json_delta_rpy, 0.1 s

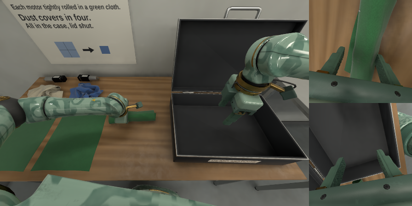R 399 -197 233, 0 1 -100, -100 0 0, 66. L 455 209 42, 40 7 -91, -90 -15 -41, 64. Base. Head 8 52. Camera 140 11 570, 62 9 -78, 15 -99 0

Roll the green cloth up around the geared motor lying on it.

{"left": {"position": {"x": 0.0, "y": -0.1, "z": -0.8}, "rotation": {"roll": 0.2, "pitch": -1.5, "yaw": -0.2}}}
